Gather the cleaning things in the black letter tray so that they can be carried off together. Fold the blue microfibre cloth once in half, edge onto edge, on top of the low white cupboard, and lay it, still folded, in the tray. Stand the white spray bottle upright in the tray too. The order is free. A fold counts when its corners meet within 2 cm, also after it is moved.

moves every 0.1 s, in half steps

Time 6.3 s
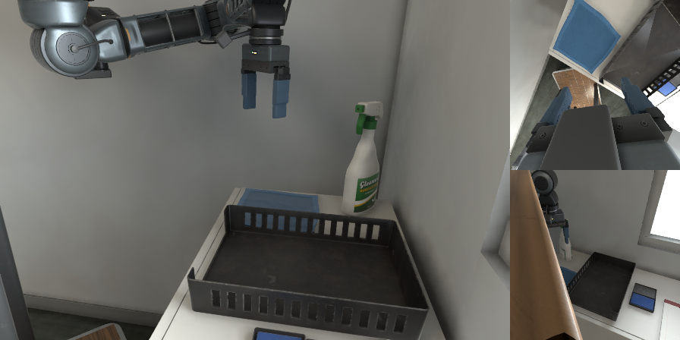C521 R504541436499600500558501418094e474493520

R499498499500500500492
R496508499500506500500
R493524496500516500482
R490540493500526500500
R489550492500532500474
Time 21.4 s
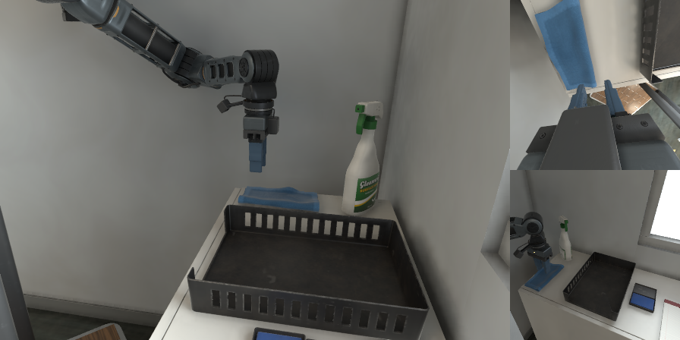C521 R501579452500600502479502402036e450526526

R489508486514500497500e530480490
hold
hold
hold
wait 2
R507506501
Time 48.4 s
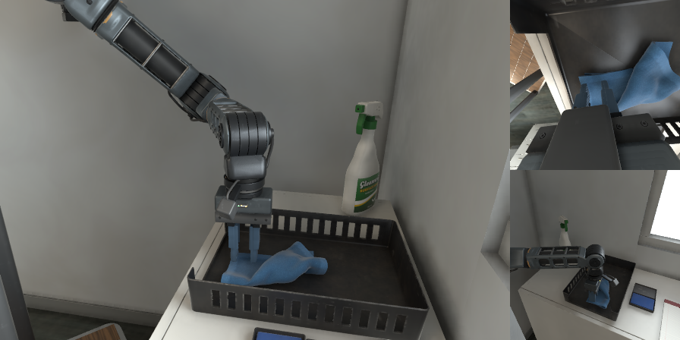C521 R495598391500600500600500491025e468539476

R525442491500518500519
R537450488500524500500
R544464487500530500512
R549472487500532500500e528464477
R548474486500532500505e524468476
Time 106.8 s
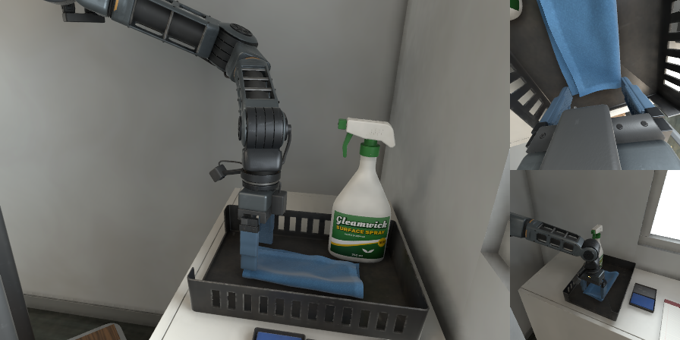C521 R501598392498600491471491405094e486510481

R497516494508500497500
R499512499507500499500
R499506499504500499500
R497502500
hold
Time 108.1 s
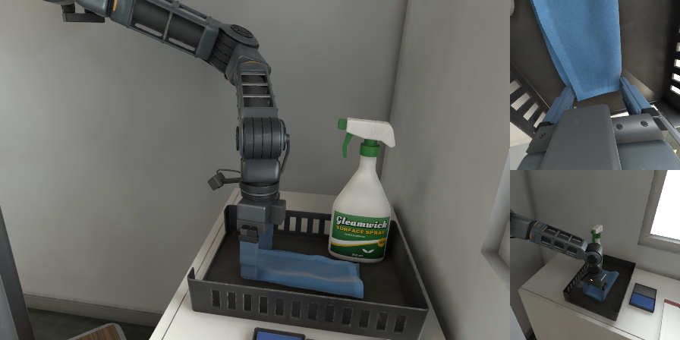C521 R501601392499600496471496404088e486511477

R497498503
R499498504
hold
hold
hold
hold
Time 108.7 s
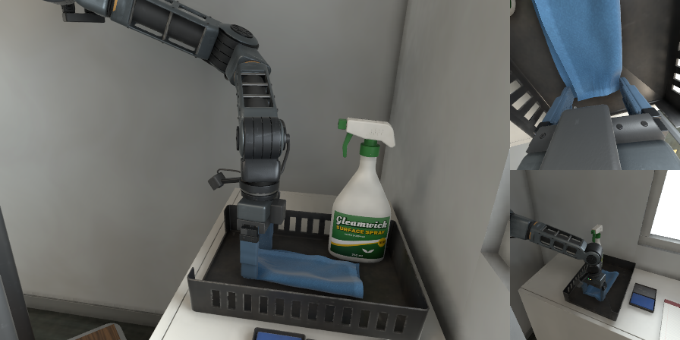C521 R501601392499600496471496404088e486511477

R499494501493500501500
R499492501487500504500
R499490501483500506500
R499490501483500506500
R500490500484500504500
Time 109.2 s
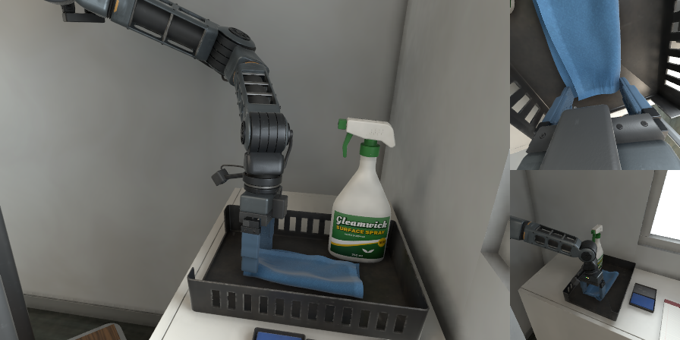C521 R501600393495599485471484405088e484513484

R500490500487500501490
R499488504494500500490
R499484507504500499479
R500482508511500497500
R500484508513500496474
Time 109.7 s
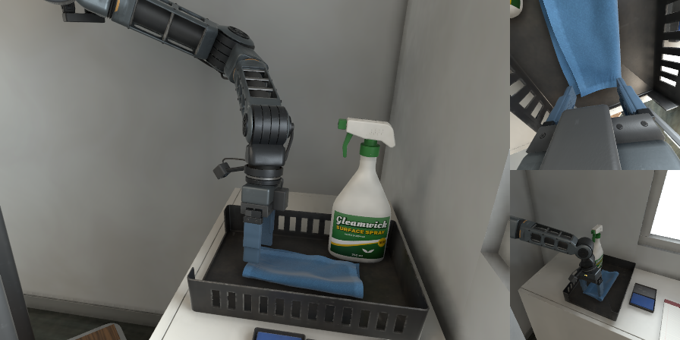C521 R502597394495599484471483406078e484511487

R499486507511500497500
R499488507511500497467e507490487
R499486507513500496500e507490487
R499486507513500496473
R499486507513500496500
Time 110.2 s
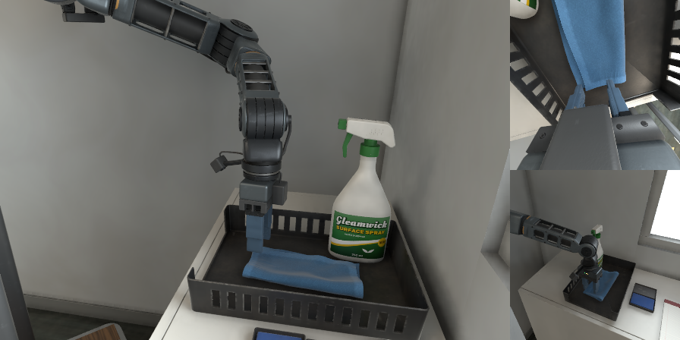C521 R502594396499600494471494405043e486508483

R499488507511500497500
R499492504507500499500
hold
hold
R499514501500500500489
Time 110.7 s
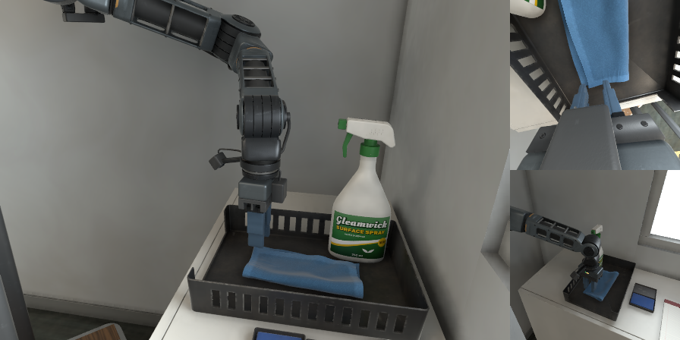C521 R502593397500600501471501404030e487506481

R497528503500500500486
R496528501
R497522500
R497518500
R499512501
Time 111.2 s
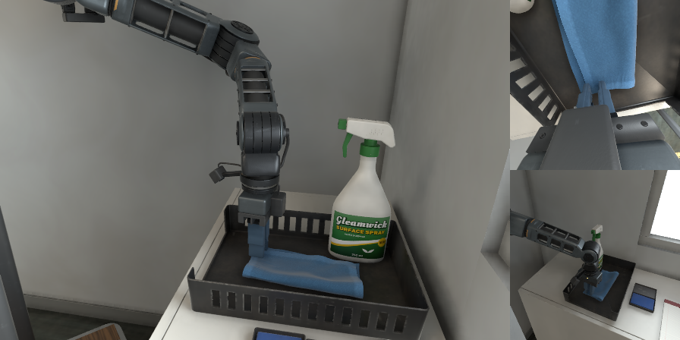C521 R502600398500600501471501404016e486509480

R500506500
hold
hold
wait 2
R497480500
R496462501500500500514
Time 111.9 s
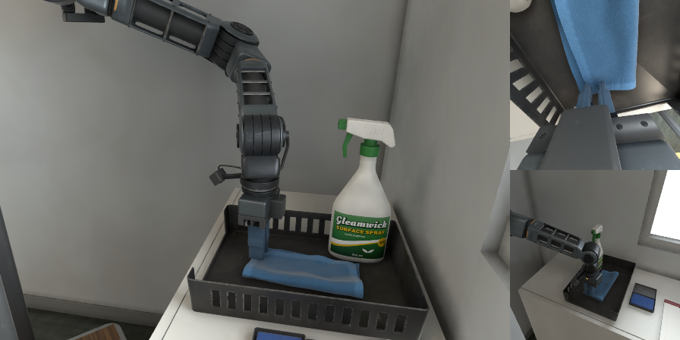C521 R502600398500600501471501404016e486509480

R490456504
R483460506500500500528
R480464506
R477468506500500500540
R476472507
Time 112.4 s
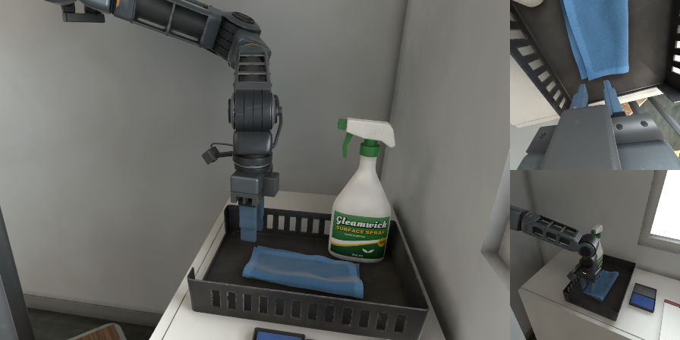C521 R498590399500600500471500404036e487504484

R479474507500500500534e497494517
R479474507
R480476506
R489484503
R496494501
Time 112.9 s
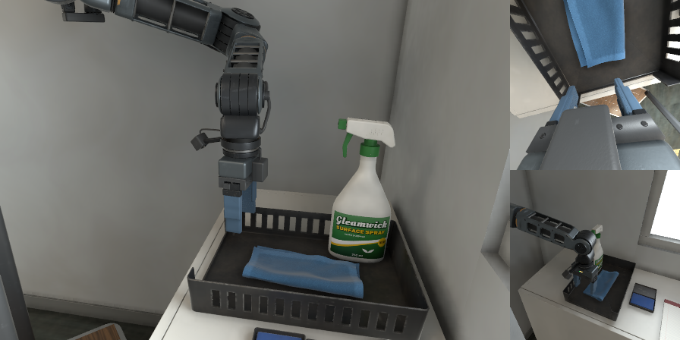C521 R494585401500600500471500404070e487501487

hold
hold
R509508503496500501488
R520516506490500501474
R525522505489500503500
R527522507489500503460
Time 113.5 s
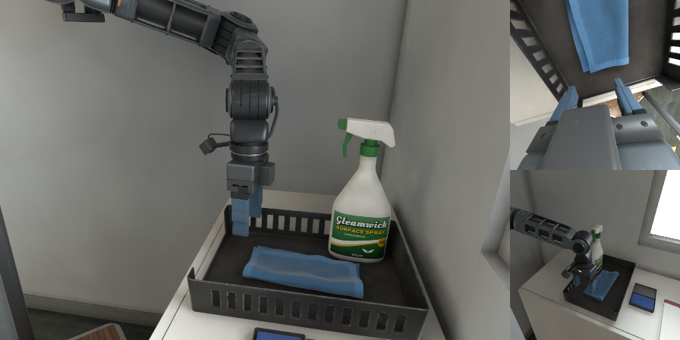C521 R497588402499600496471496404070e485504490

R527526507489500503500
R525532505489500503465
R520538506490500501500
R511542503493500501500
R504532501
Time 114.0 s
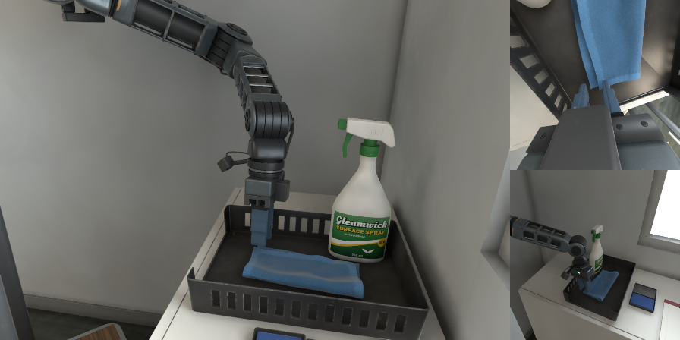C521 R503599403496599485471485406025e482511493

R500520500
hold
hold
R500498500500500500494
hold
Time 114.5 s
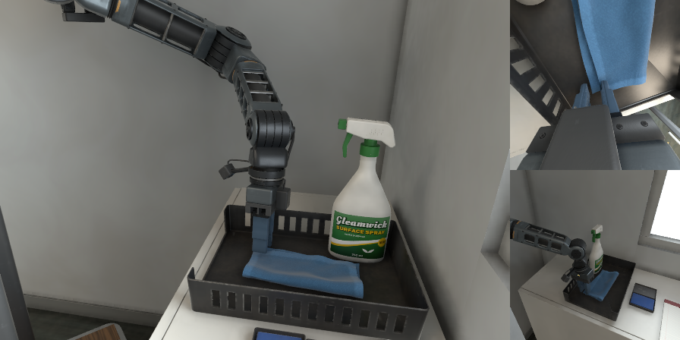C521 R504602403496599485471485406025e481512493

hold
R497496500
hold
hold
R499498499501500499493
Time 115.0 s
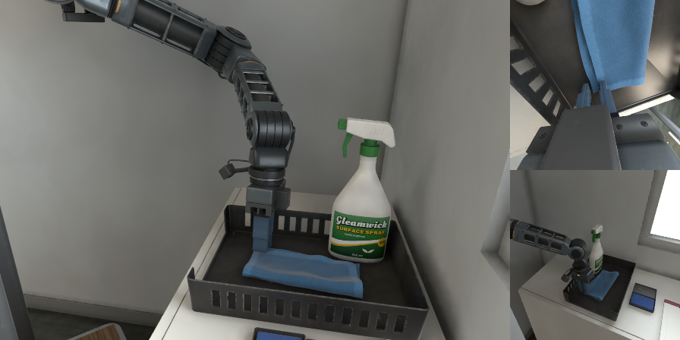C521 R504602403496599485471484406019e481512493

R497498497
R497496494500500500497
R496496493
R496496493500500500497
R496496493
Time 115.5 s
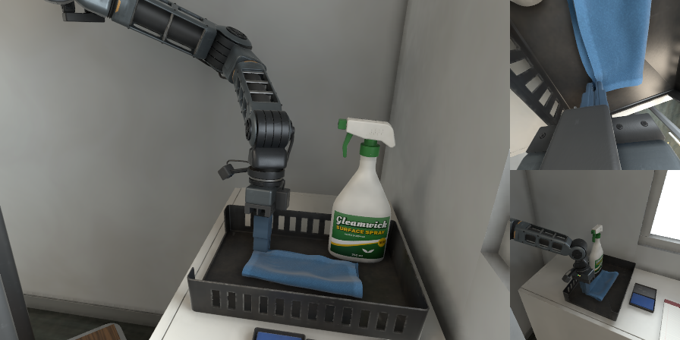C521 R503601402496599485471485406004e482512492

R497496494500500500506
hold
R497498497
hold
R499498499500500500497
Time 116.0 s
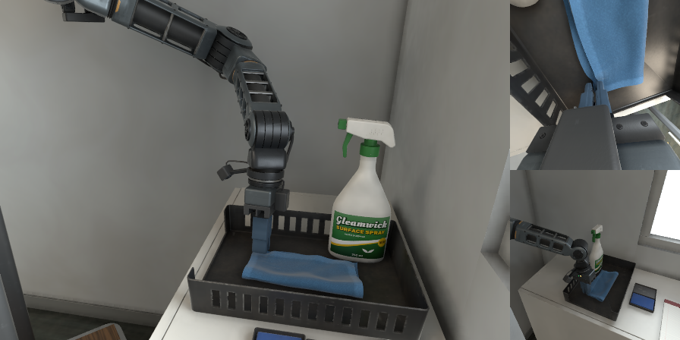C521 R503601401496599485471485406009e482512491

hold
hold
hold
R499496501500500500505
Re496508504
hold
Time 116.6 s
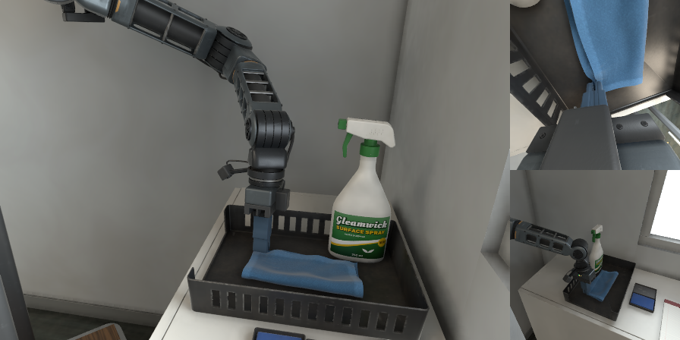C521 R503601401495599485471485406004e482513491

hold
hold
hold
hold
R499498499500500500510
hold
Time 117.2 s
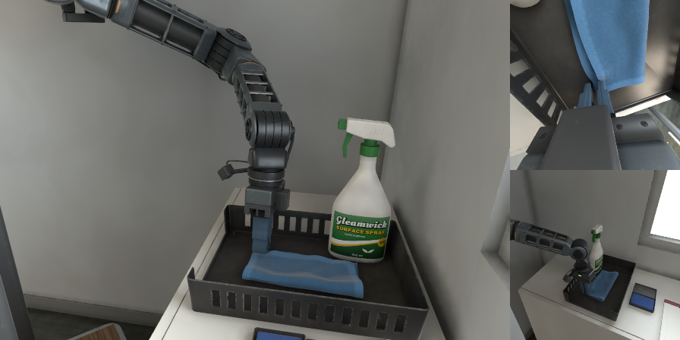C521 R503601401495599485471485406017e482513491

hold
R497496500
hold
R499498504
R500498506
R501498507
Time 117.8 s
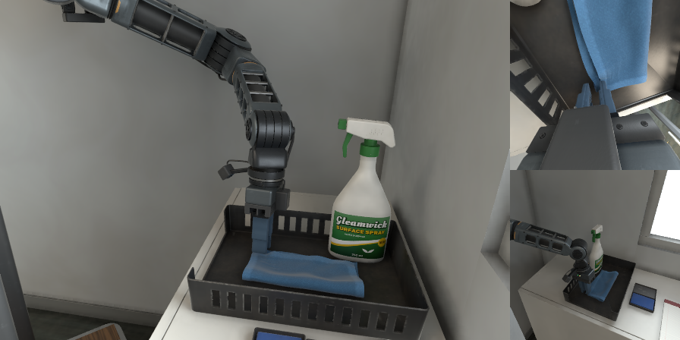C521 R503601402495599485471485406018e481513492

R501492507
R499476504
R494462500501500499509
R490456496504500499500
R484458493506500497521
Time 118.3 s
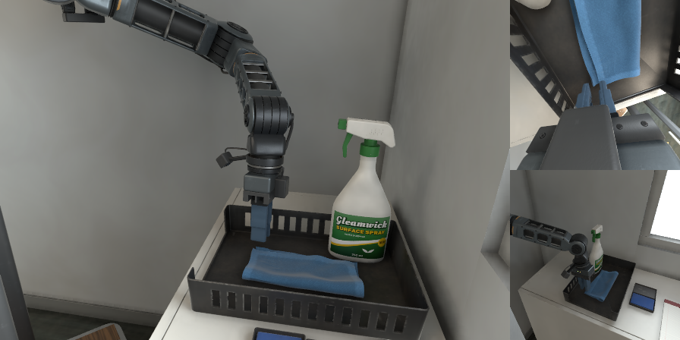C521 R503595403496599487471486405018e483509493

R479462490508500497500
R476470490508500497530
R477472489508500497500
R479472490508500497525
R476472490508500497500
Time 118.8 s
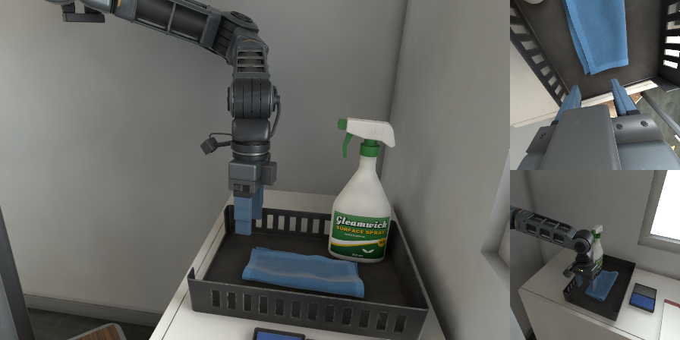C521 R497586400499600495471495405063e486503489

R477474492508500497517
R479476490507500499500
R484482493507500499500
R491490497
hold
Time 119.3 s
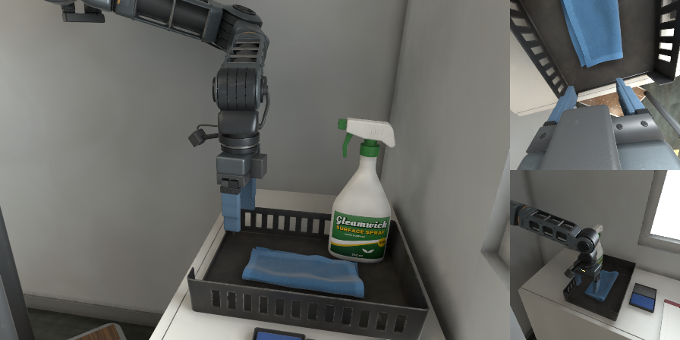C521 R493582398501600500471501404076e488500485

hold
R489482497497498494500
R479466496497494486507
R470452496494492477500e500488511
R465444496493490473512
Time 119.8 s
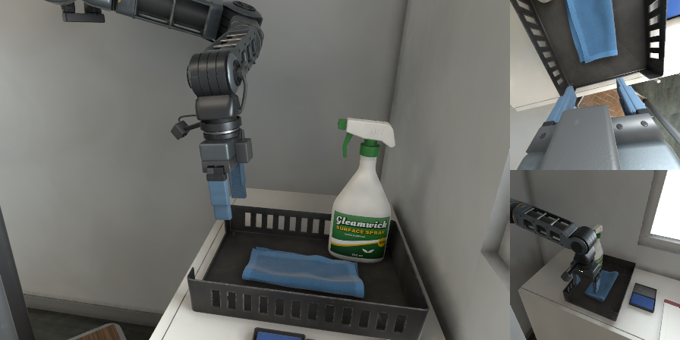C521 R489575397513599497475501403082e488498486

R463440495493490470500
R465440493494490472503
R470450496494492477500
R477464497496494484500
R487480499
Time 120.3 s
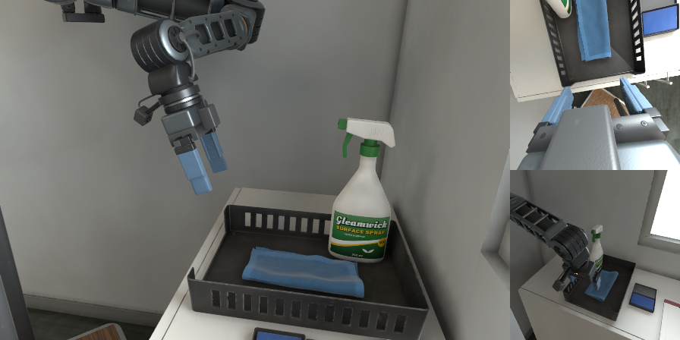C521 R482563397533594494483500402090e490493484

R496492499500500497500
hold
hold
hold
hold
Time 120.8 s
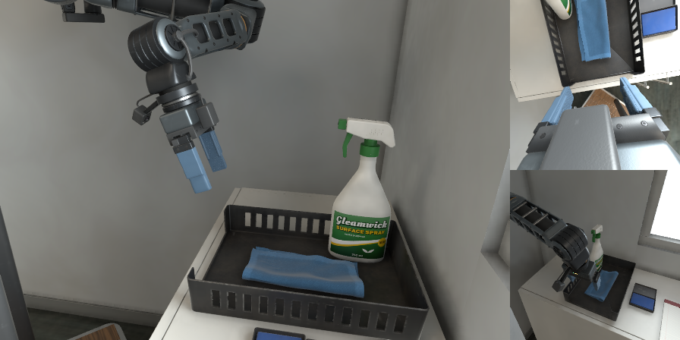C521 R481562396534594494483500402090e490493483

hold
hold
hold
hold
hold
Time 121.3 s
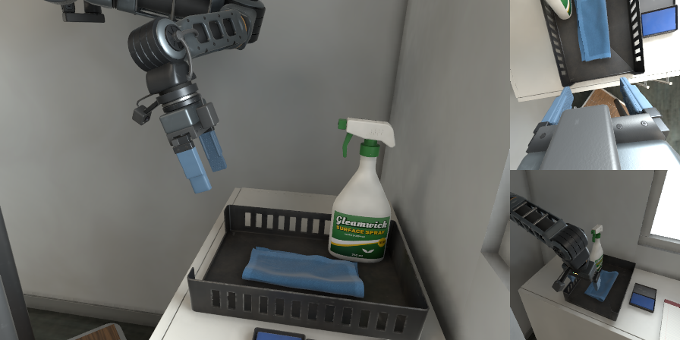C521 R481562396534594494483500402090e490493483

done
